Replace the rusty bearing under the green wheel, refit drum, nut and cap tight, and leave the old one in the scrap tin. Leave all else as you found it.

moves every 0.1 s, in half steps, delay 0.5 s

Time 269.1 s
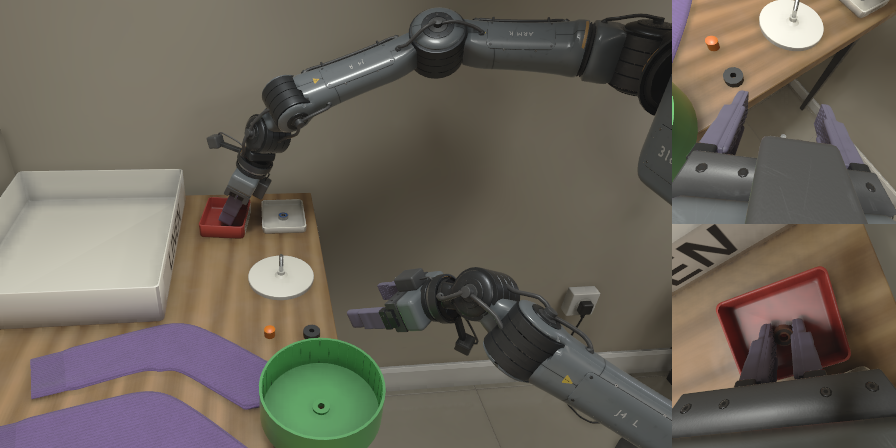C534 R454659488459591506516500599020e550567496 L523650416435557551562500579075e627641337

hold
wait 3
R500496500
R500480500
R502460501
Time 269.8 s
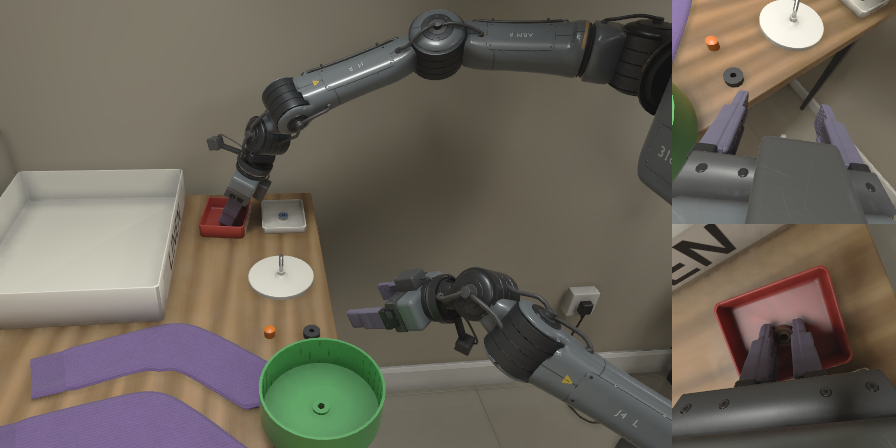C534 R454660488459591506516500599020e550567496 L523650416435557551562500579075e627641337

R515444504501498493500
R535442510499498484500
R565456518496496472500e510468523
R591474523494494459500
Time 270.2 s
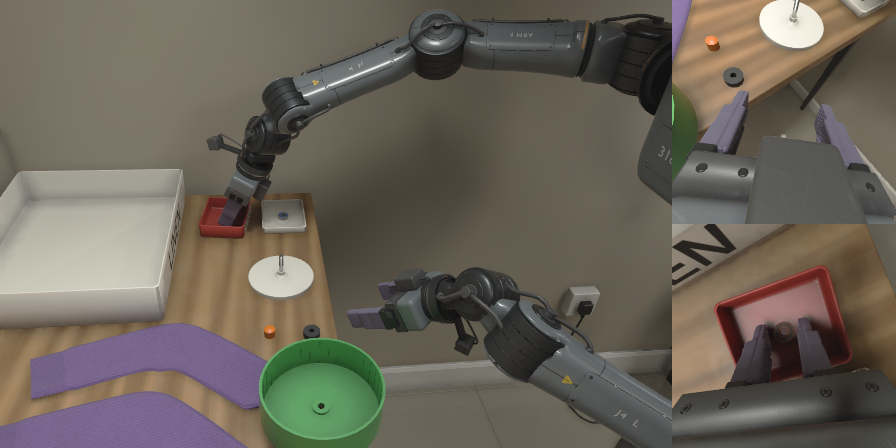C534 R454659488459591506516500599031e550567496 L523650416435557551562500579075e627641337

R603496524493492454500
R596512524493492457500
R565528515495496471500
R531534506498498486500
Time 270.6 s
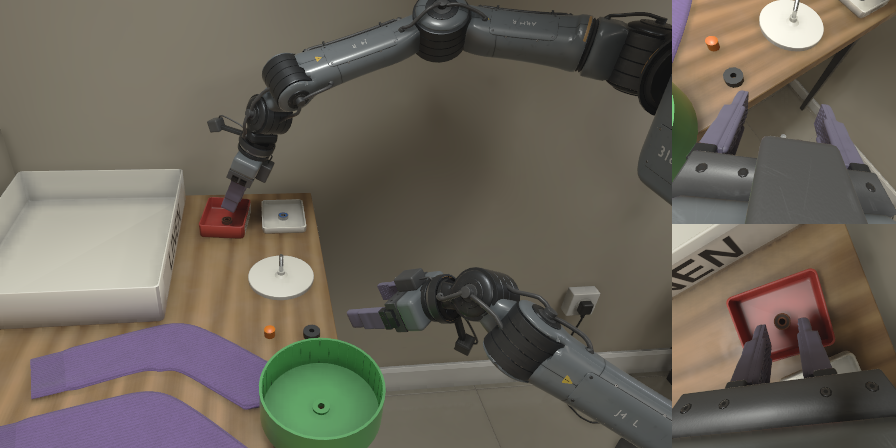C534 R458648488464593506515499599031e551559500 L523650416435557551562500579075e627641337

R512524501
hold
hold
L500500500
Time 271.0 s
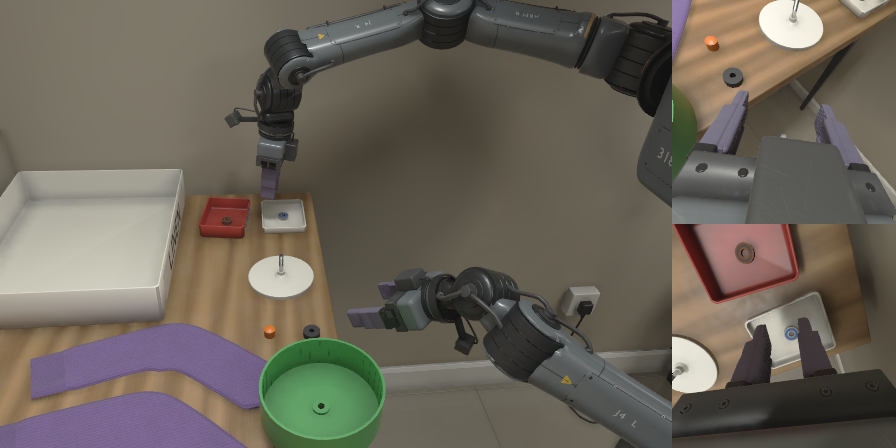C534 R478646494494600501509500600031e553556503 L523650416435557551562499579075e626641337

R500504500500500500503
R502518497500502500500
R506530495
R505534496
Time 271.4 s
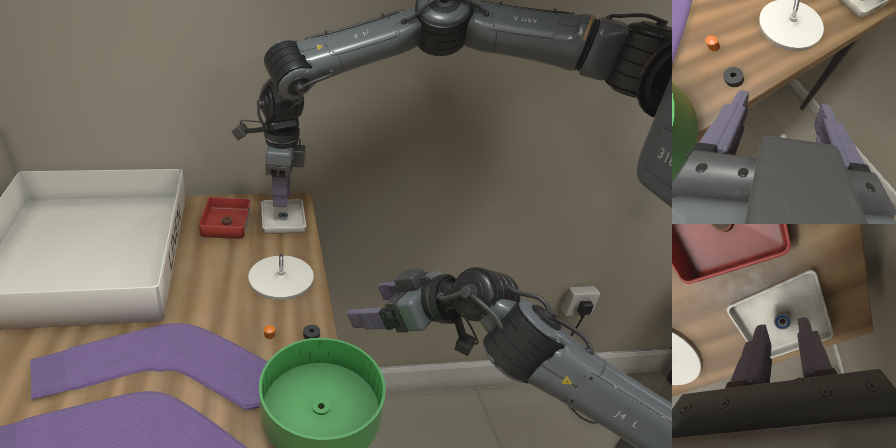C534 R482651495500600500508500600031e552558502 L523650416435557551562500579075e626641337

R501532498
R500528500
R500520500
R500512500
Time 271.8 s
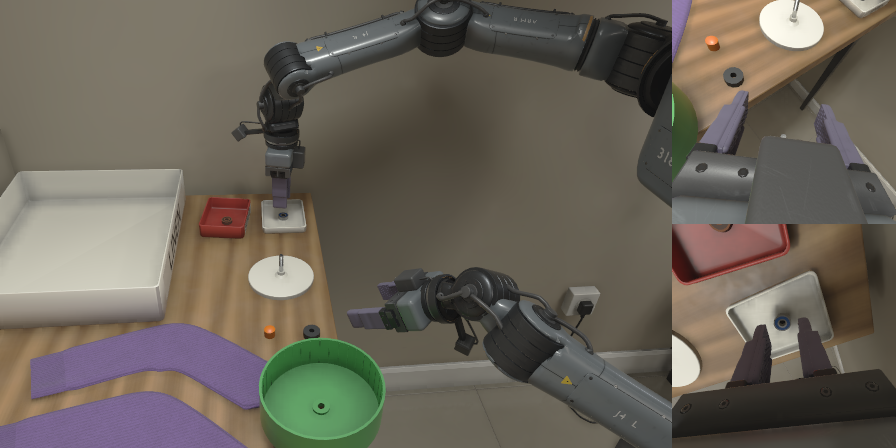C534 R482653495500600500509500600031e552559502 L523650416435557551562500579075e626641337

hold
hold
R500500500500500500466
hold
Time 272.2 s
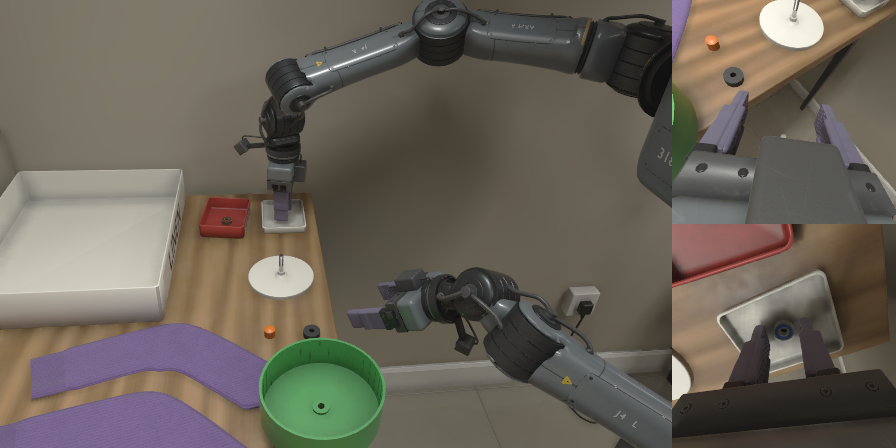C534 R483660494500600500509500600034e552563502 L523650416435557551562500579075e627641337

hold
hold
hold
hold
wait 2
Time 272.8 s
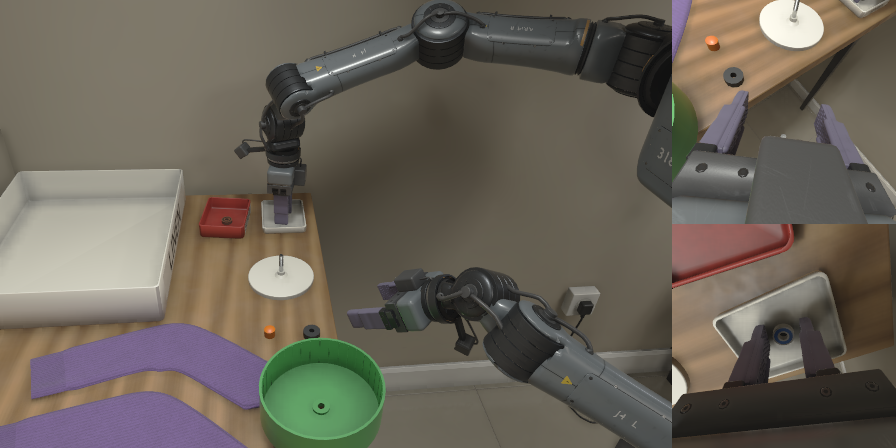C534 R483661494500600500509500600034e552564501 L523650416435557551562500579075e627641337

R500478497
R499458492500500503500
R497446468499500507500
R499444439500500513500
R500448419500500513500
R502456413500500510500
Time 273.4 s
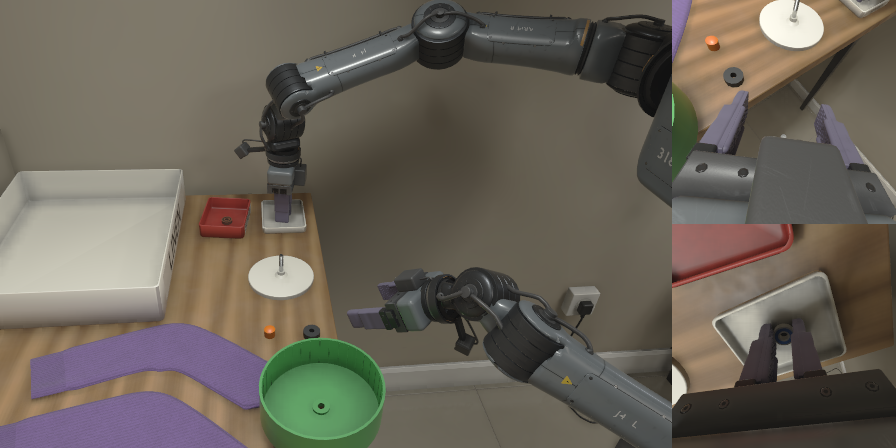C534 R483661494500600500509500600020e552564501 L523650416435557551562500579075e627641337

R502460410
R503462408
R504468407500500497500
R504474407499500494500
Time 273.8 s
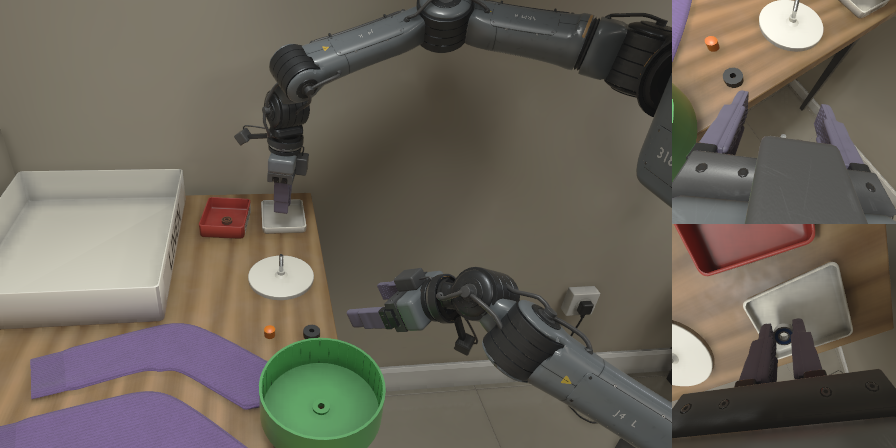C534 R482650487494600500509500600020e554557506 L523650416435557551562499579075e626641337

R506484408501500488500e480494411
R508498418501500486500e483494401
R505516448500500490500e491498430
R502526481499500494500
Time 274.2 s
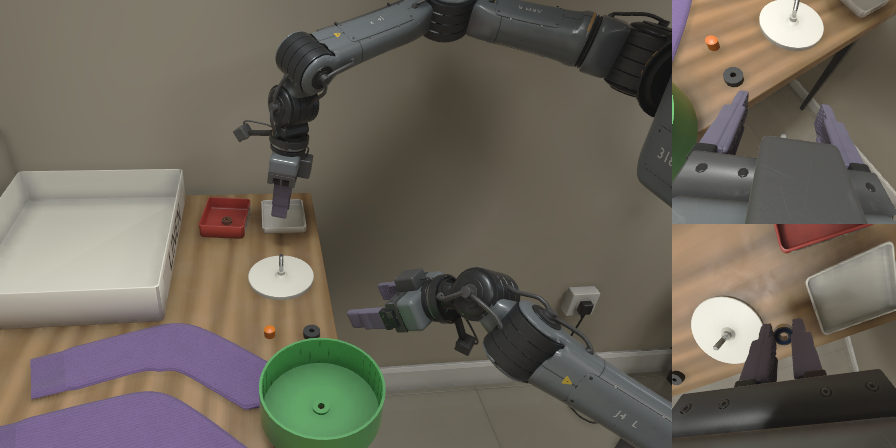C534 R483641467490599500509501600020e553552501 L523650416435557551562500579075e627641337

R502520501
hold
hold
hold
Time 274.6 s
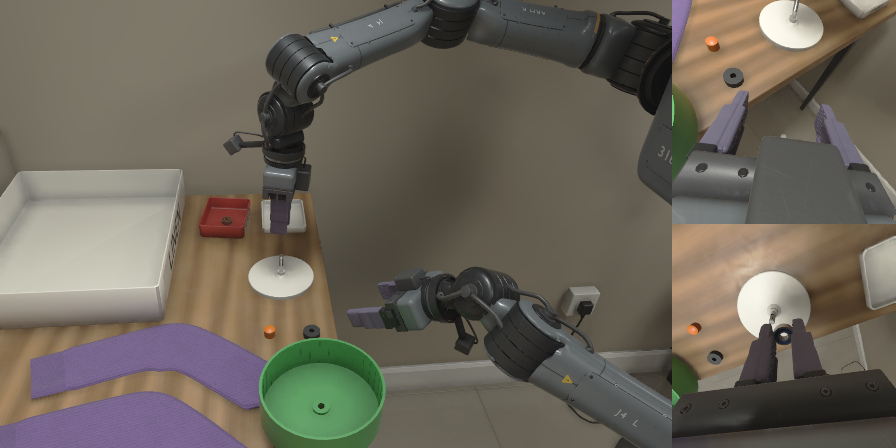C534 R485638448497600501509500600020e549550483 L523650416435557551562500579075e627641337

hold
hold
hold
hold
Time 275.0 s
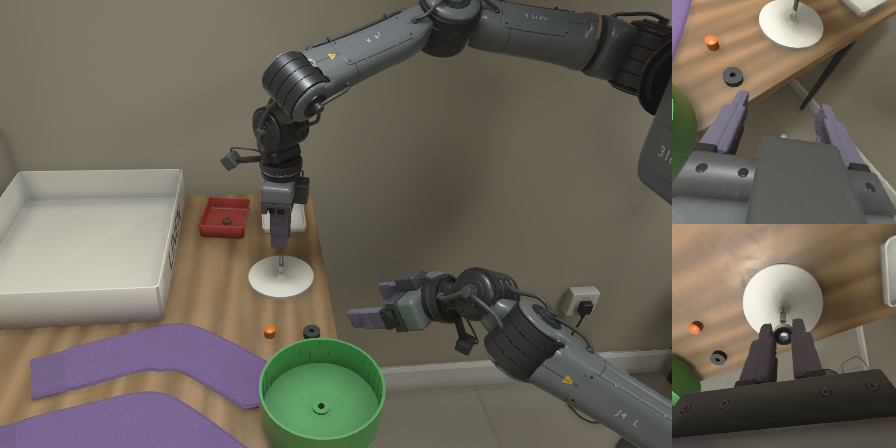C534 R485641445500600500509500600020e549552479 L523650416435557551562500579075e627641337

hold
R500518500
R503534500500500503500
R503534500
R501522498
R498516499
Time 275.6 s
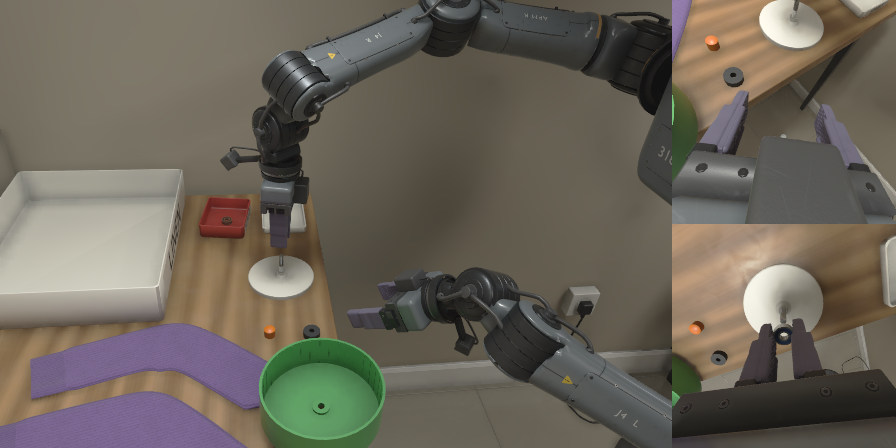C534 R485641445500600500509500600020e549552479 L523650416435557551562500579075e627641337

R500516500
hold
R502506501
hold
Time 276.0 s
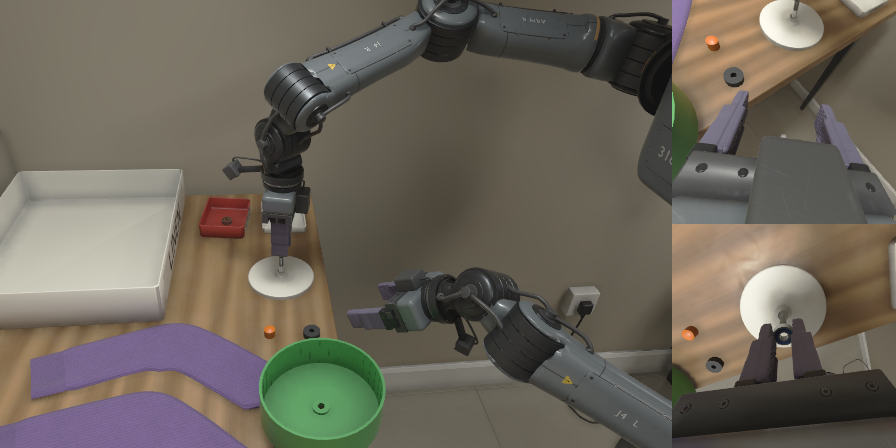C534 R486647445499600500509500600020e548554480 L523650416435557551562500579075e627641337

hold
R502514501
R502520501500500500510
R504520501500500500509
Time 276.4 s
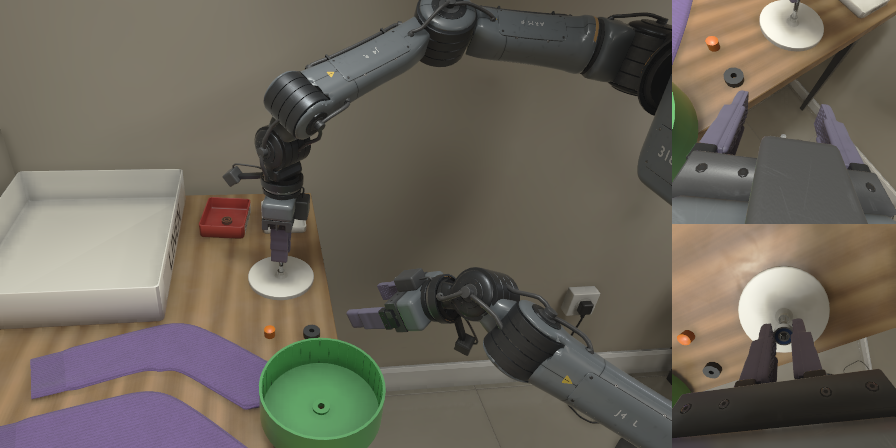C534 R485649445498600500509500600020e548556479 L523650416435557551562500579075e627641337

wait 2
R501504498
R497486500
R496476499
R497476500
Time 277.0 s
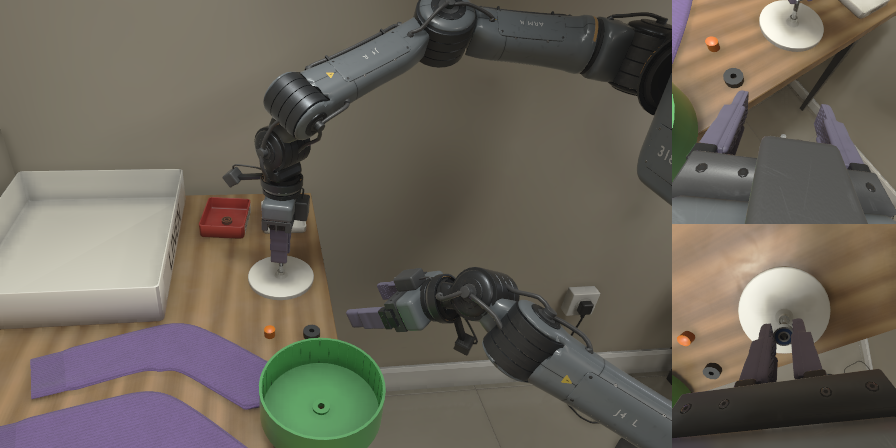C534 R485649445498600500509500600020e548556479 L522650416435557551562500579075e627641337

R498480499
R500488500
hold
hold
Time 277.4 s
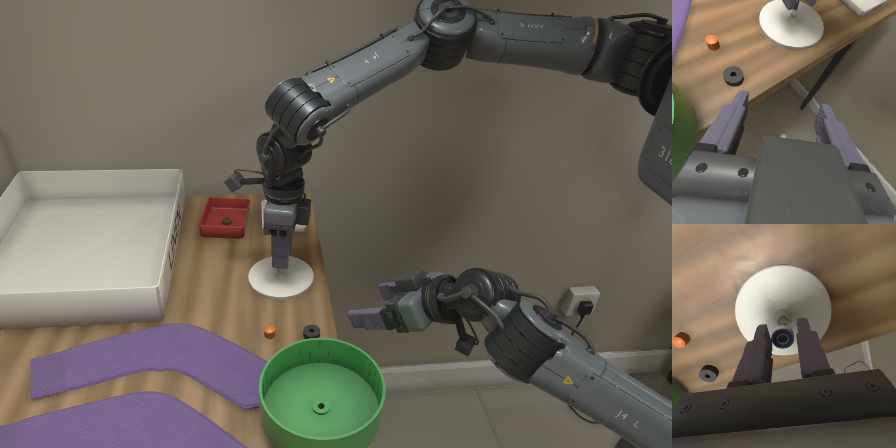C534 R486651445498600500509500600029e548557479 L523650416435557551562500579075e627641337

R500500500501500498483
hold
hold
hold
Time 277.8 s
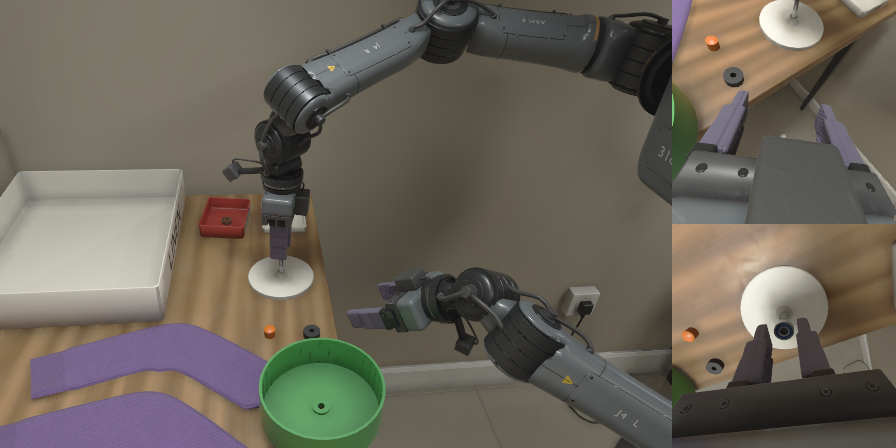C534 R485647445498600500509500600029e548555480 L523650416435557551562500579075e627641337

hold
hold
R500502500
R500510500
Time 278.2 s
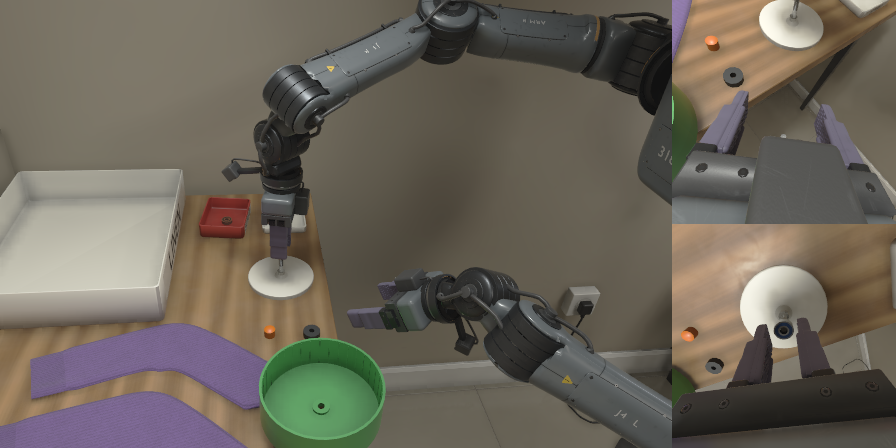C534 R485647445499600501509499600029e548555478 L523650416435557551562500579075e627641337

R502522501
R503528500
R504540501
R506548502
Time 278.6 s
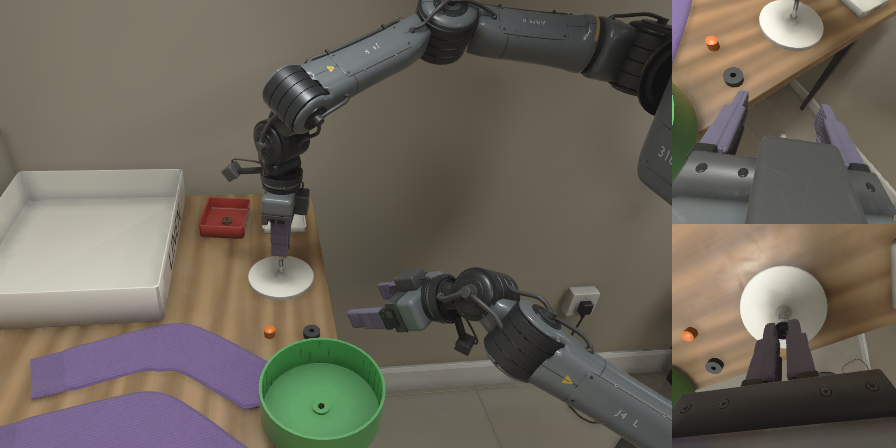C534 R485647445499600501509499600012e548555478 L523650416435557551562500579075e627641337

R506550502
R506548502
R507544501
R509540502
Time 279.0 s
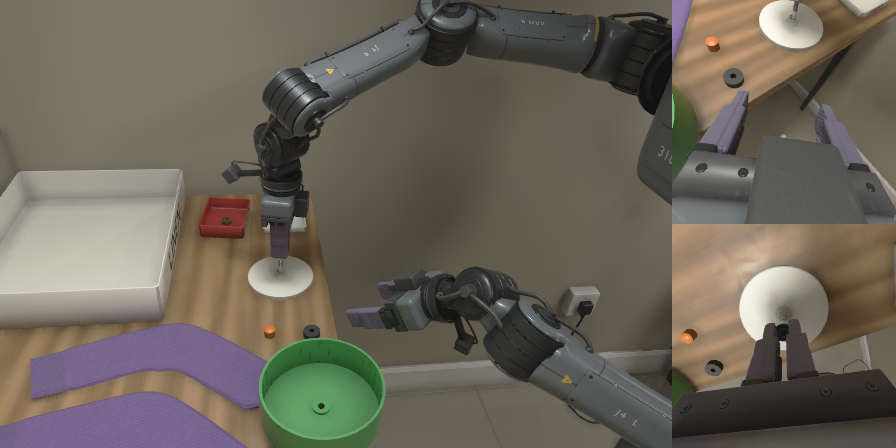C534 R485648445499600500509500600012e548556479 L522650416435557551562500579075e627640337

R510536503
hold
hold
hold
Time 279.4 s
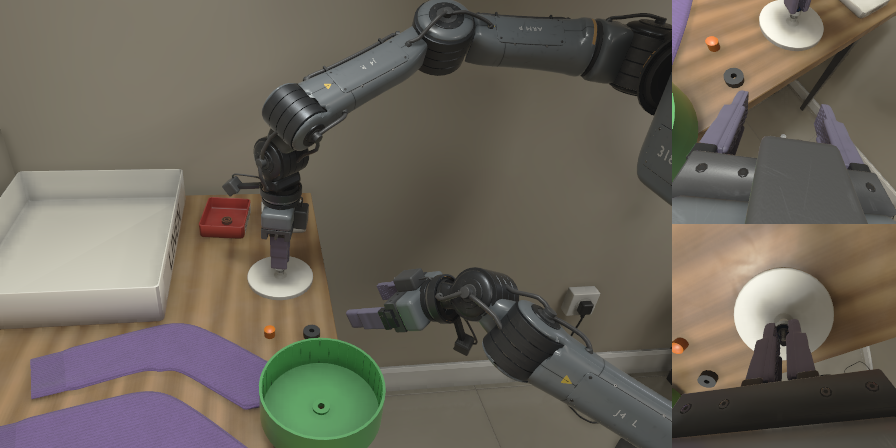C534 R485654445499600500509500600012e548560478 L522650416435557551562500579075e627641337

R509526502
R506516502500500500500
R502506501
R500494500500500500518
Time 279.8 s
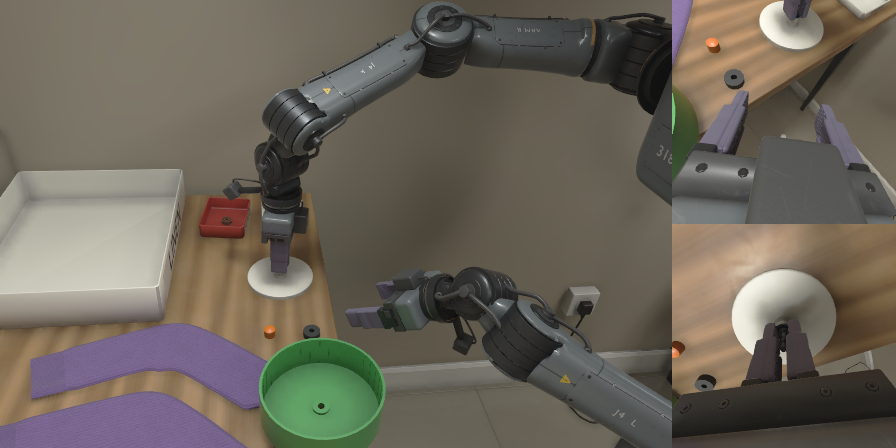C534 R485656445499600500510500600012e548560478 L522650416435557551562500579075e627641337

R500480500
R498464499
R497458500
R500458500
R502466501
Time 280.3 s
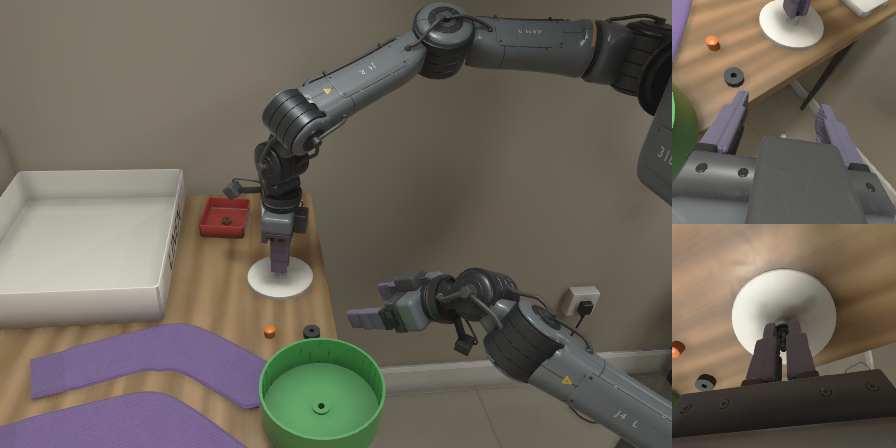C534 R485656445499600500510500600012e548561478 L523650416435557551562500579075e627641337

R502474501
R500486500
hold
hold
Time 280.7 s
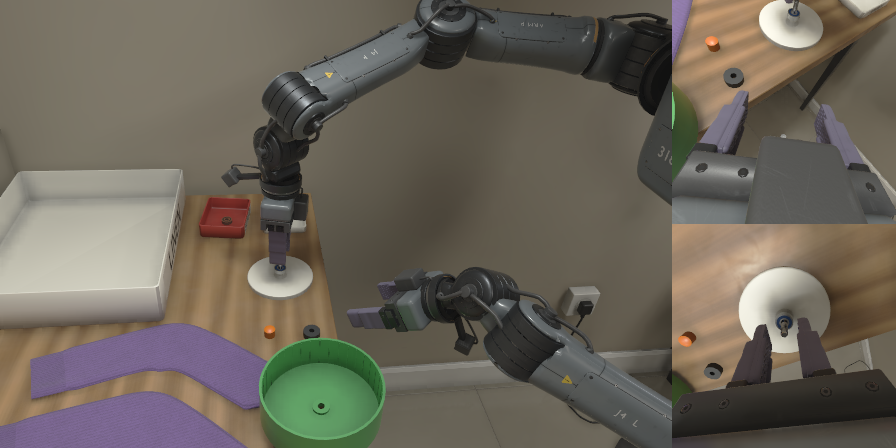C534 R485648445499600500510500600030e548557479 L523650416435557551562500579075e627641337

hold
hold
hold
R505498481501498506500
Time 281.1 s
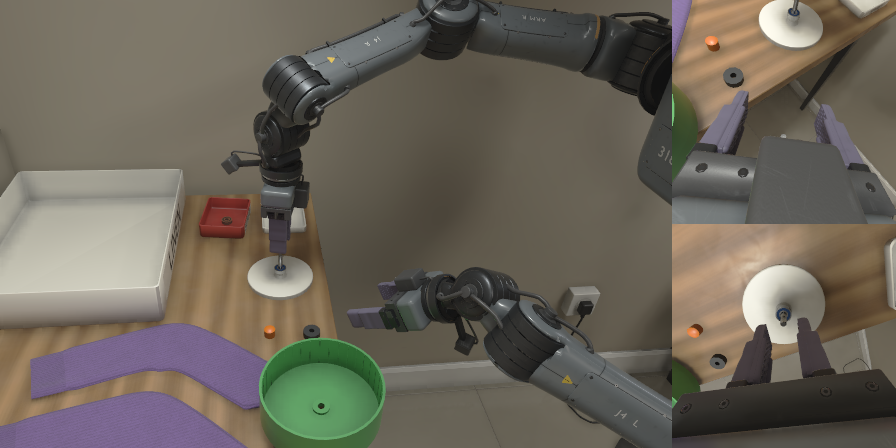C534 R485643445499600500510500600030e548553480 L523650416435557551562500579075e627641337

R510496457499496512500
R516492437495494519500
R519490424495494526500
R521484415496492528500e504482508
R523482412496492528500e502482491
R524484410498492526500e500486477
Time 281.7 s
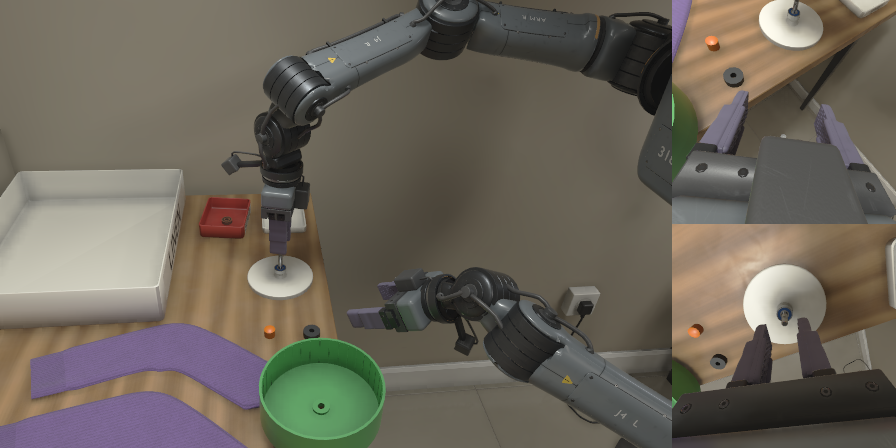C534 R485643444497600500509500600030e548553480 L523650416435557551562500579075e627641337

R526486411500492520500
R525486413501492516500
R525490413504492511500
R527500417508494503500
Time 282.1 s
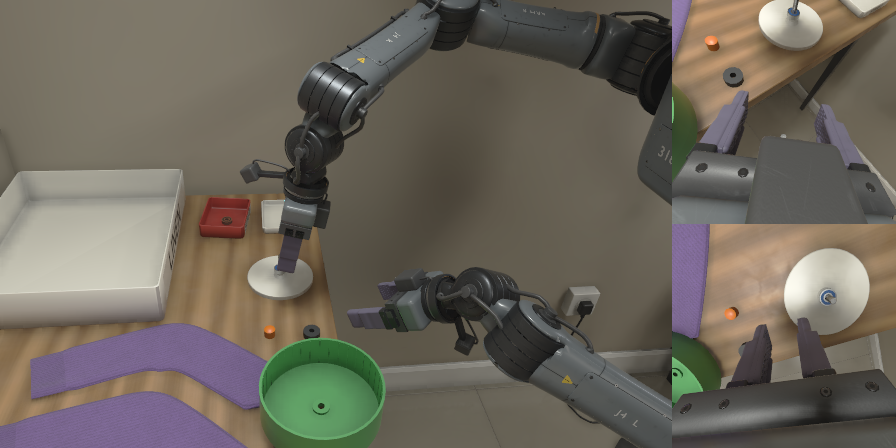C534 R490641428480598496503504600030e549550484 L523650416435557551562499579075e627641337

R526510427508494496500
R518522454505496494500
R508528483
R500520500501500498500
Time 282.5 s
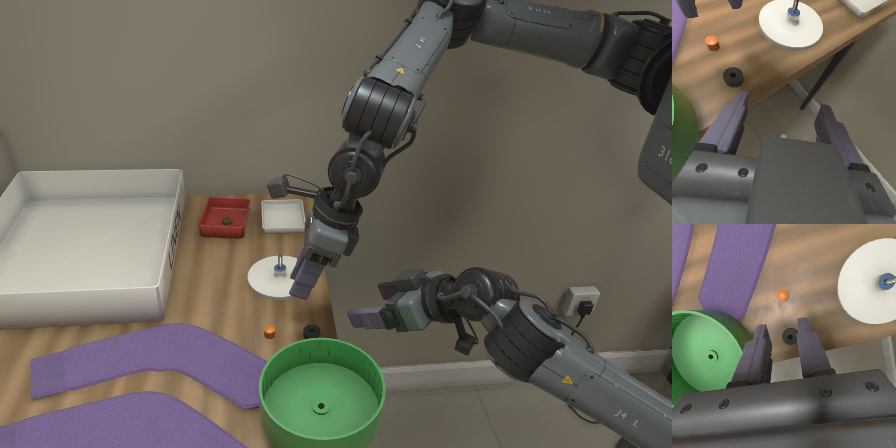C534 R496637408464593494497505600030e549548475 L523650416435557551562500579075e627641337

hold
R500502500
hold
hold
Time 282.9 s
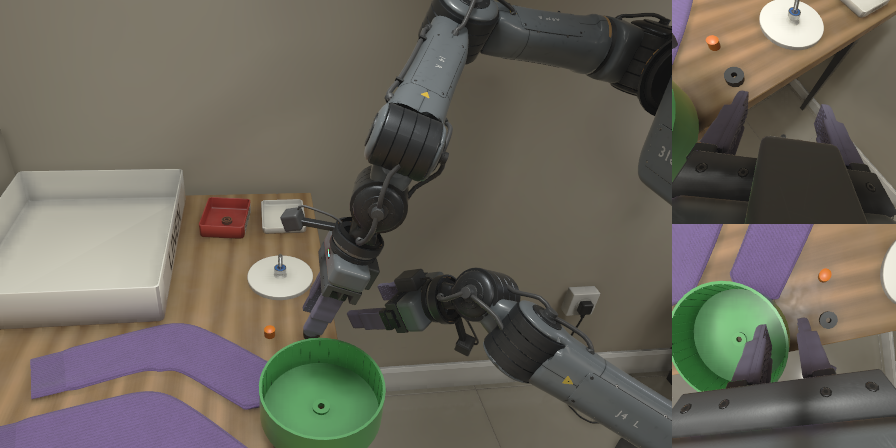C534 R501639393465594497492500600030e550550460 L523650415435557551561500579075e627641337

hold
R499520502
R499542502
R500550500
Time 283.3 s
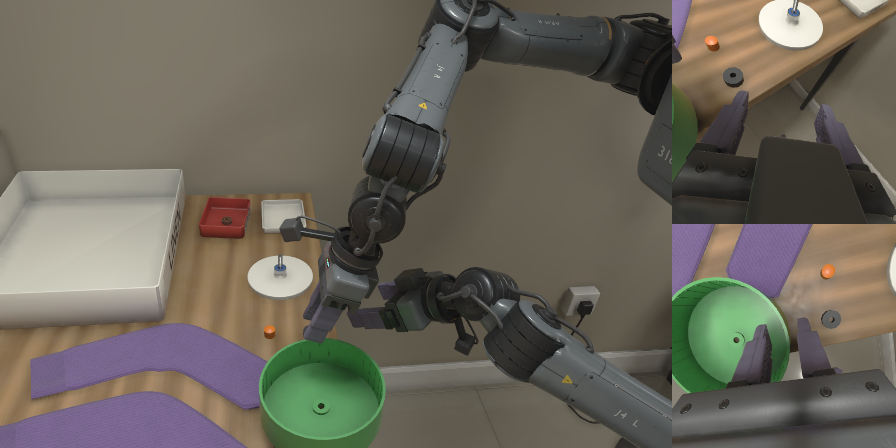C534 R501642393466594497492500600030e550551459 L523650416435557551562500579075e627641337

R500548500
R500538500
R500526500
R500512500
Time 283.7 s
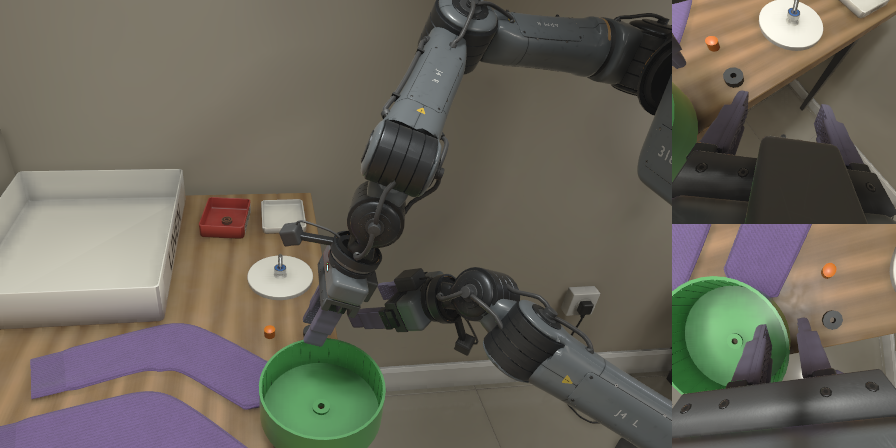C534 R501645393466594497492500600030e550552458 L523650416435557551562500579075e627641337

Re501494496
hold
R500498500500500500470
R500500500
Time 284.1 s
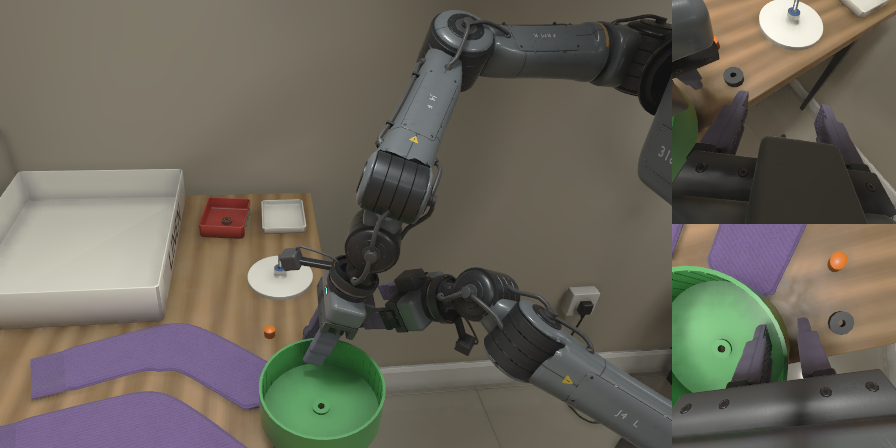C534 R501654393466594497492500600030e550559457 L523650416435557551562500579075e627641337

hold
hold
hold
hold
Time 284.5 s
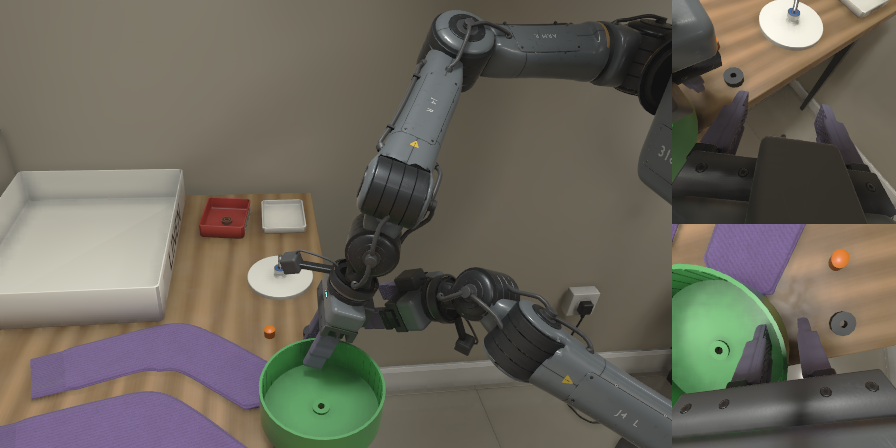C534 R501655393466594498492500600030e550559456 L523650416435557551562500579075e627640337

hold
hold
R499480507501502498500 L520500510
R498462522501506498500 L538500519
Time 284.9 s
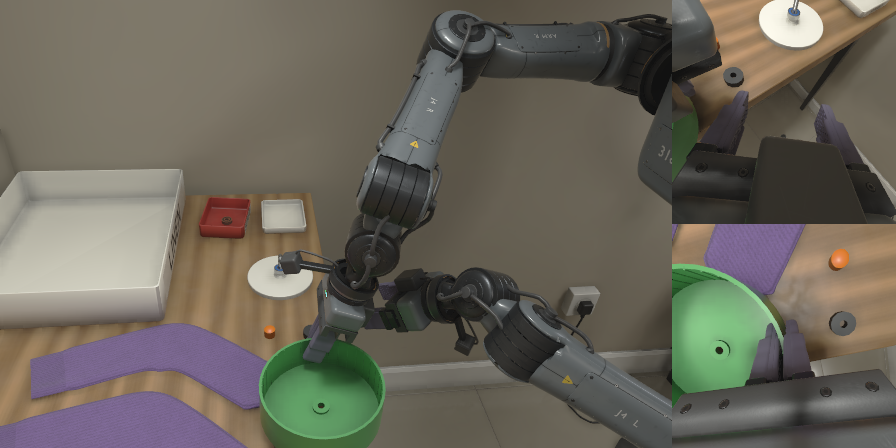C534 R501655393466594498492500600008e550559456 L523650416435557551562500579075e627640337

R498454549498518499500 L542500520
R497458579498528496500 L535500517
R495462595498532496500 L520500510
R495468598500532497500
R494472599501534498500 L500500500
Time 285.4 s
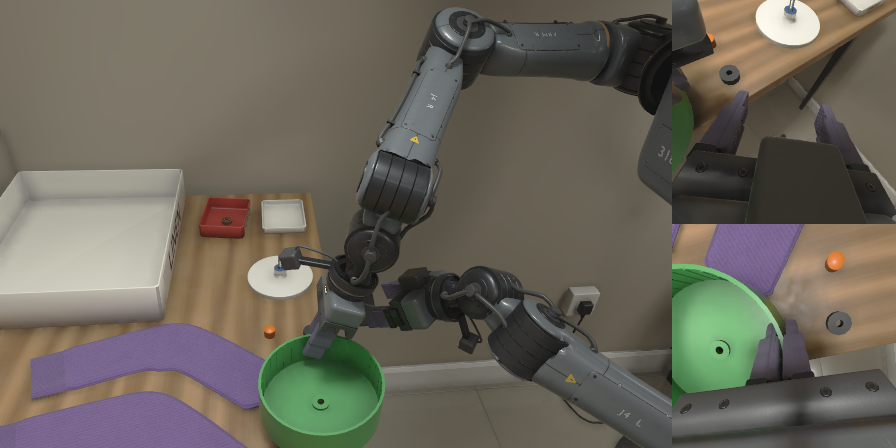C534 R501652394466594498493499600007e550558457 L526650417435557551562500579075e628641337

R495474598501534498500
R495476600500534500500e511468561
R497480602500534500500e514460557
R497482602502534501500
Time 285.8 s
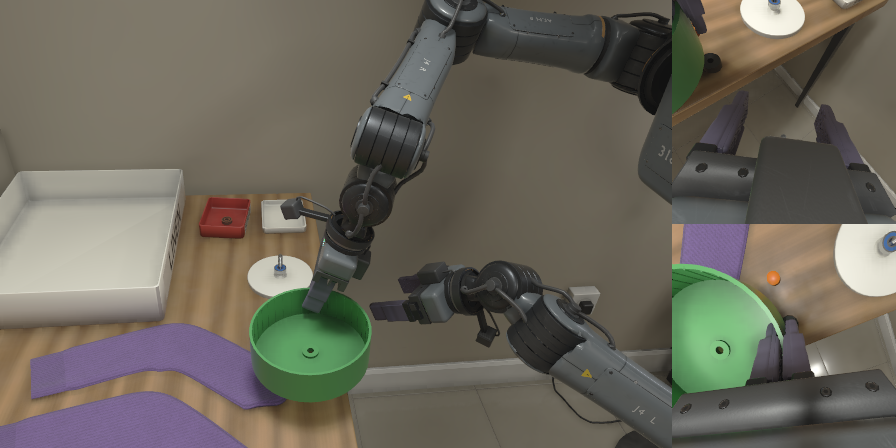C534 R500644412468595504514500599007e549552469 L532650420435557551562500579075e632642337

R495486600502534501500
R494492599500534503500
R496500593502530504500e514490544
R498514562502520504500e510486520
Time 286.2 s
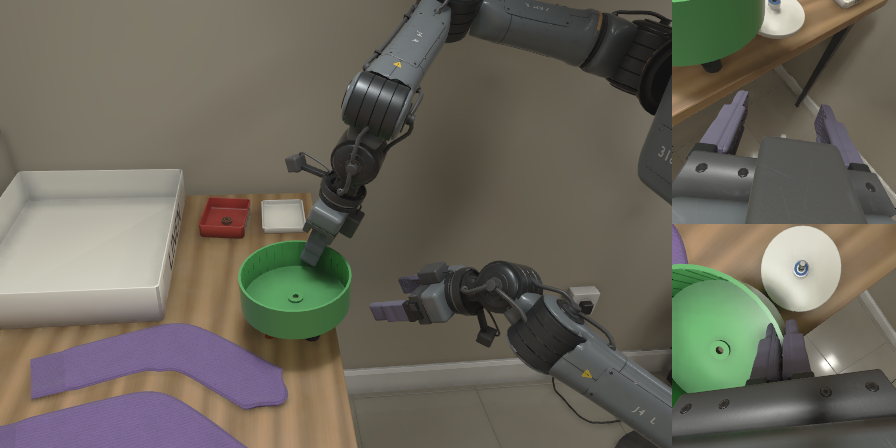C534 R499638434471595513539500592007e550547483 L532650420435557551562500579075e632642337

R499522527500510503500e502498504
R499516507500504500500
hold
hold
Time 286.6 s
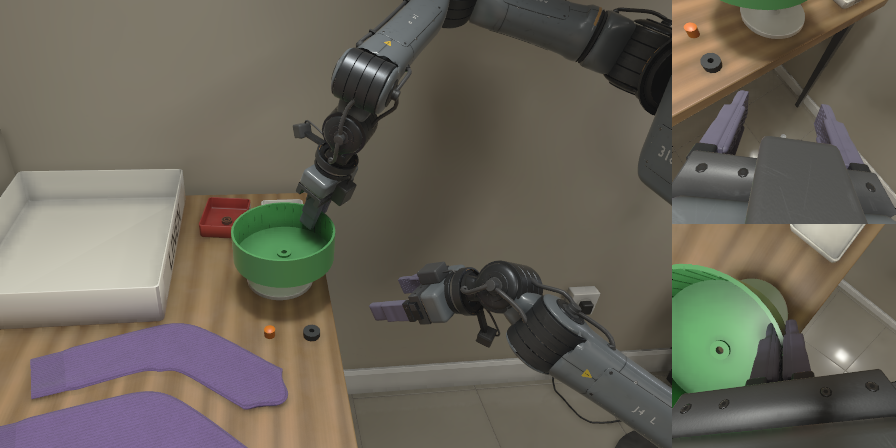C534 R497636456474594521562500579007e552544496 L532650420435557551562500579075e632642337

hold
R498512499499500502500
R500524497498500503500
R501528498
